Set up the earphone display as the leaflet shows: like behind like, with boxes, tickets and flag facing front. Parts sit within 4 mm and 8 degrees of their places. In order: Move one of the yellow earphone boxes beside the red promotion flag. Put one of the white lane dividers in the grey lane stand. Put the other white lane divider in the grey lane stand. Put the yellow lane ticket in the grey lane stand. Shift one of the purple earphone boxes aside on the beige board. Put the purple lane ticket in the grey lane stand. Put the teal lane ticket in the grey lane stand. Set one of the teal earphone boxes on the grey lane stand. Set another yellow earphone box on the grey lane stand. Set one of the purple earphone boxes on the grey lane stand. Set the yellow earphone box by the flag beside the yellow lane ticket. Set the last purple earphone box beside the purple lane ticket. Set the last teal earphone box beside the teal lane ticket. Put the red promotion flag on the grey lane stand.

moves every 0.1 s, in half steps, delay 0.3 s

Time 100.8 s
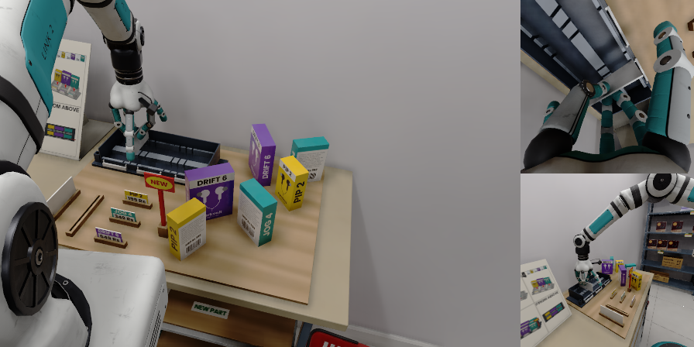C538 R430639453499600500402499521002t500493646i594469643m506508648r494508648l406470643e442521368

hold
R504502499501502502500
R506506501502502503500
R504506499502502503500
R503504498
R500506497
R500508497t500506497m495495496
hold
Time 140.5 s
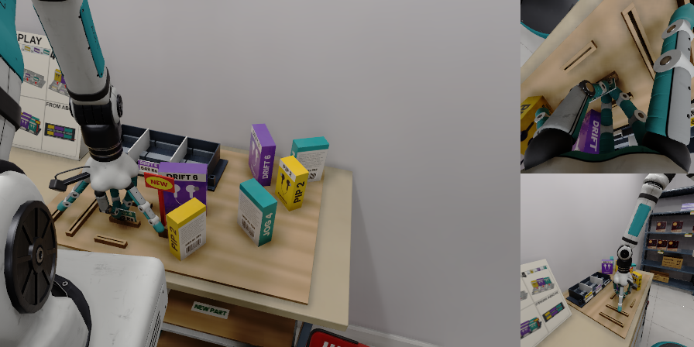C538 R434650396500600500520500598001t500492647i606466635m507506647r494506648l394465635e441495353

R502418499i498500501l505501503
R502396496l504501503
R503382498i499500501l503501502
R503392500i497501502
R508416507
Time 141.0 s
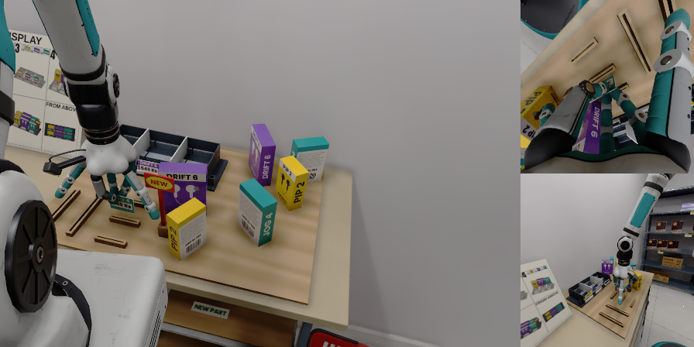C538 R434635396500600500520500598001t500492647i603466638m507506647r494506648l400467639e443483342

R525442529i500501500
R548460554i499501500
R569476578500500500500i498501501
R582492594502500499500
R584516597i498501501
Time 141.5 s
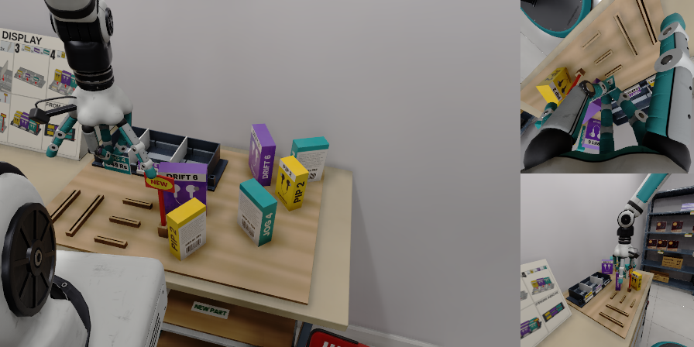C538 R437612400500600500520500598001t500492647i601467639m507506647r494506648l403468641e447475332

R580538592
R567570575503500500500
R549596553504500499500
R525602526
R509592508
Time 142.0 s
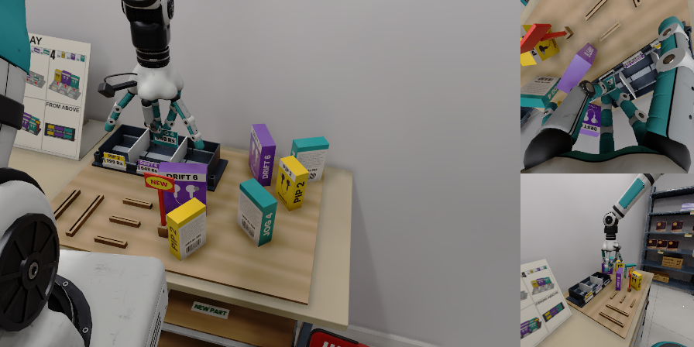C538 R458616425500600500521500598001t500492647i598469640m506506647r494506648l403468641e456489349

R500570497
R499548496
R500524497
R500512497
hold
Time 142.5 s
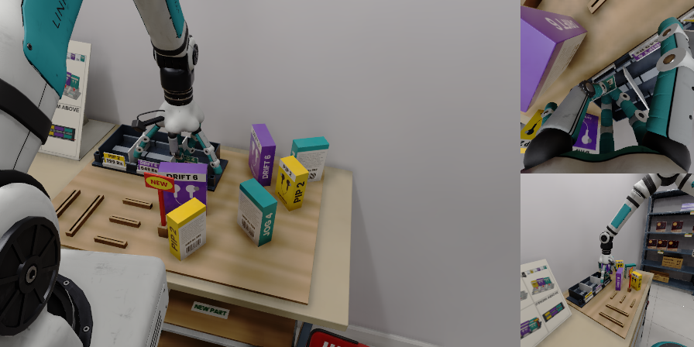C538 R463639430500600501521499598001t500492647i598469640m506506647r494506648l403468641e458503360

hold
hold
hold
R502498499
hold
hold
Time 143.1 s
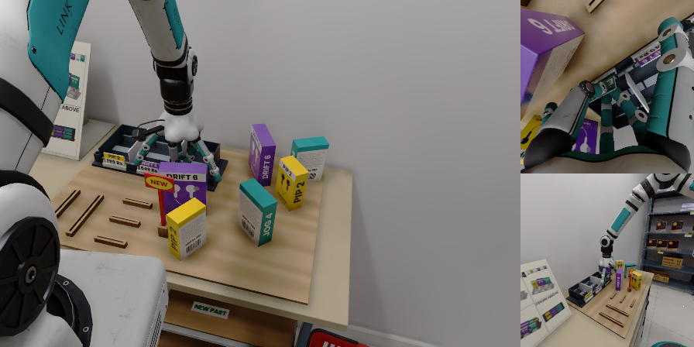C538 R462642431501600502521498598001t500492647i598469640m506506647r494506648l403468641e458504360

R500502497503498500500
R499506498506496498500
R502508499504496499500
R502510499
R504508502
R502504503
R501506502
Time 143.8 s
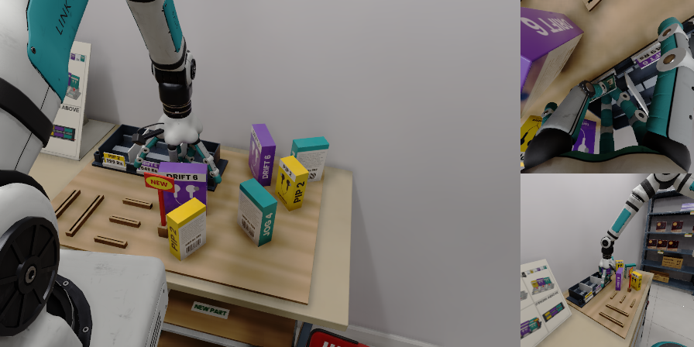C538 R462644431501600504518495598001t500492647i598469640m506506647r494506648l403468641e458505361

R500510500
R502514499
R502514499
hold
hold
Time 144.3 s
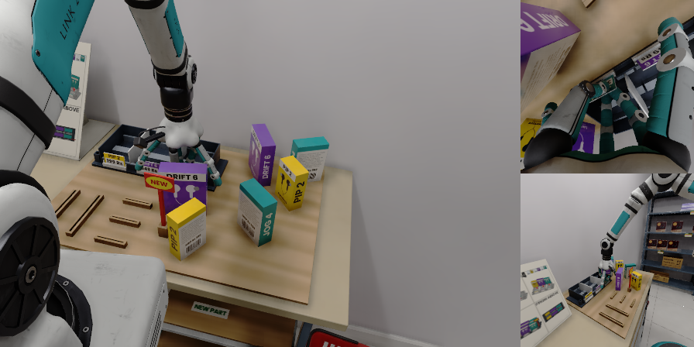C538 R462647431501600504518496598001t500492647i598469640m506506647r494506648l403468641e458507362

R502500499
hold
Rt500504498m497498498r504496498
Rt500501499m499499499r501499499
Rt500499500m500501500r500500499
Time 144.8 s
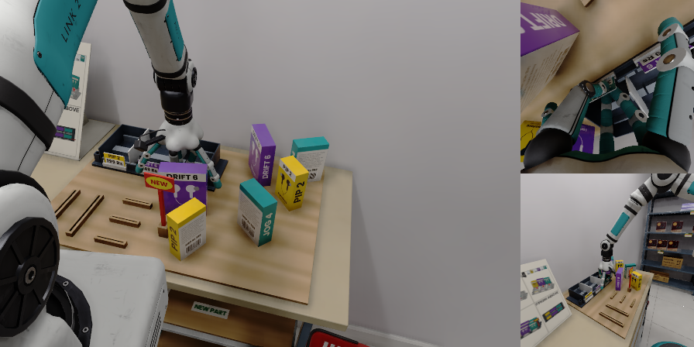C538 R462648431501600504518496598002t500491647i598469640m507507647r494506649l403468641e458508363

Rr499501499
Rt500499500m500501500
Rm501501500r499502500
Rt500497500m502503500r499503500
Rt500495499i505498497m502504499r497505499l495498497
Ri509497494r499504499l490497493
Rt500498499i512496492m500502500l488496491
R502494499i510497492l490497492
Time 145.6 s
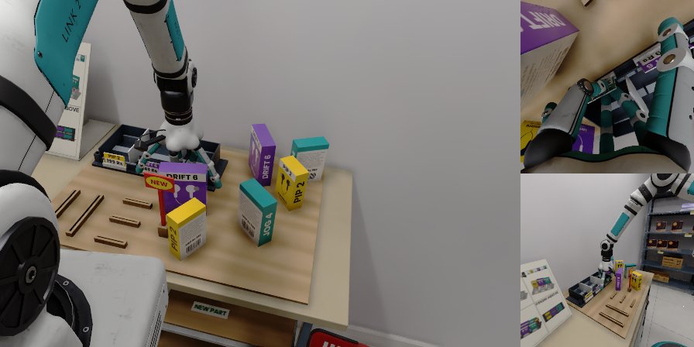C538 R462648432501600504518495598007t500488648i598469640m508509647r492508648l402468641e458508363

R503472498t500497500i507498494m502504500r498504500
R503444495500496500500t500493500m504506500r496506500l496499497
R516414485500476500500t500490500i502499498m506509500r494508500
R530398474499456498500t500489500m507510500r493509500
R543404464498440497500t500489500m507510500r493510500
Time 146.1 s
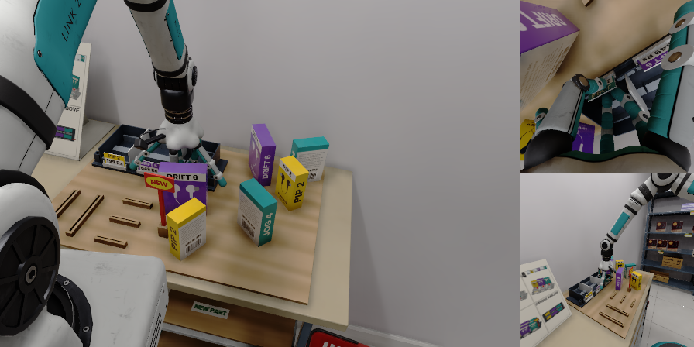C538 R463645431501600504518496598016t500484646i611464631m510512646r490513647l389464631e458504360

R549422459498428497500t500490500m507509500r493510500l499500499
R551438458496424498500t500493500
R551446458496424498500
R551456458498424497500m501502500l498499498
R552462456498424497500
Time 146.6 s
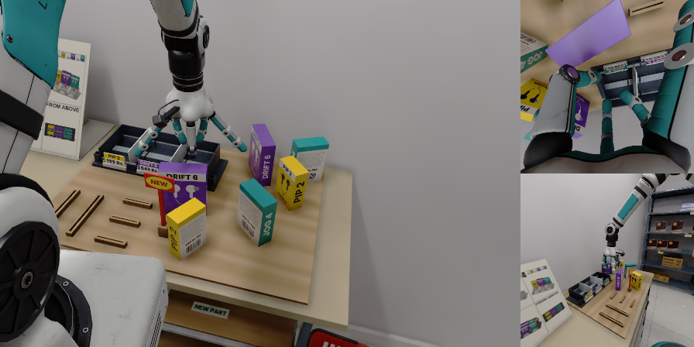C538 R472622423501600504468496595048t500468646i612464630m519526646r481526647l388464630e462487347

R552468456498424497500
R552472456497424500500l500500499
R554478455497418500500
R556482451498414497500
R557490450498412497500l496499497
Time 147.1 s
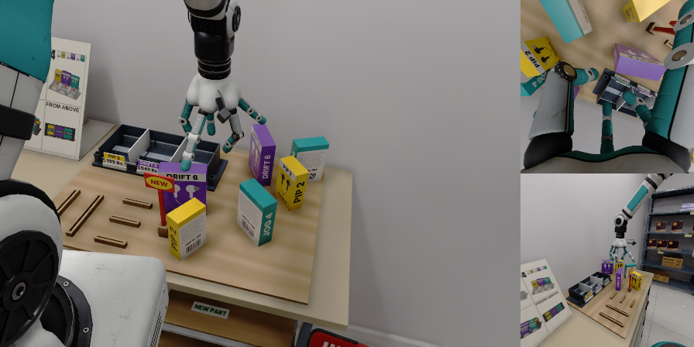C538 R486611412501600503414499551054t500465646i612464630m521528646r479528647l387463629e467480336

R557500450497412500500l496499496
R556520451497416500500
R551536458499424498500l499499499
R536550469499444498500
R521554481500468500500
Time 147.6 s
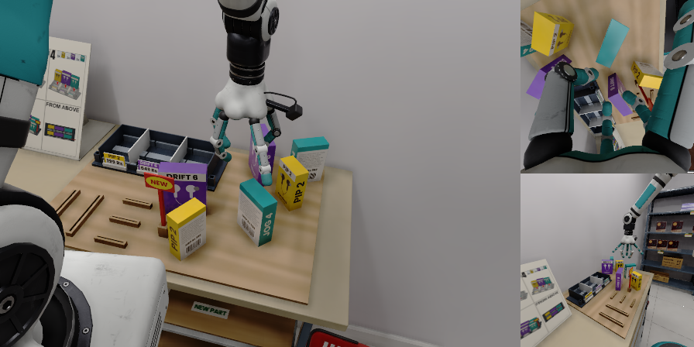C538 R501609399500600501403500474054t500465646i612464630m521528646r479528647l388464630e473477331

R508540491500486500500
R502520496
hold
R498500497
hold
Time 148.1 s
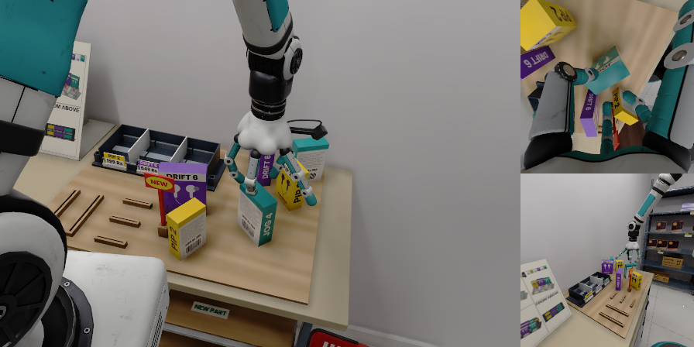C538 R507621394500600500419499441054t500465646i612464630m521528646r479528647l387463629e478481335

hold
R500514500
R497528500
R499534498
R500530497t500501500m499499500r501499500
